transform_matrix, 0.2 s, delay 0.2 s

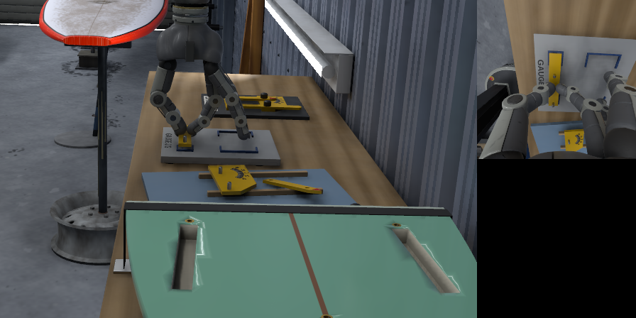R 430 462 49, 1 0 -100, 100 4 1, 0, tips 0 -14 176, 30 96 176, 0 8 178, -30 96 176. Camera 467 -882 414, 4 95 -30, 100 -3 5
matrix: -0.040 0.999 0.007 0.430 0.999 0.040 0.000 0.462 0.000 0.007 -1.000 0.049; gripper: 0.000; thumb: 0.000 -0.014 0.176; index: 0.030 0.096 0.176; middle: 0.000 0.008 0.178; ring: -0.030 0.096 0.176

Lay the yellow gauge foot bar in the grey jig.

matrix: -0.040 0.999 -0.005 0.431 0.999 0.040 0.005 0.462 0.005 -0.005 -1.000 0.045; thumb: 0.000 -0.008 0.173; index: 0.030 0.095 0.176; middle: 0.000 -0.002 0.173; ring: -0.030 0.095 0.176
